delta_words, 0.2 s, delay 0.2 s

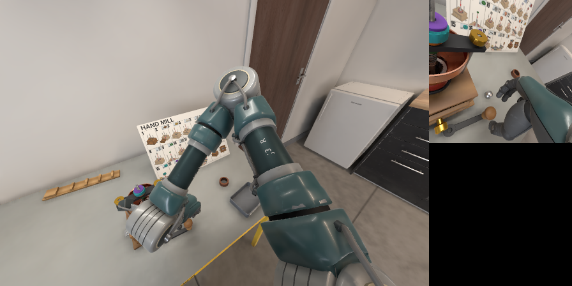R -102 490 229, -1 100 1, 34 0 94, 48, tips 14 16 124, 24 79 125, 6 78 126, -10 40 66, -21 40 59. Base. Camera 587, 0 61 79, 100 0 0

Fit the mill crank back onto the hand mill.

R right 5 down 11 away 1 cw 4 open 1t500500500i500500500m500500500l500500500 B500500500
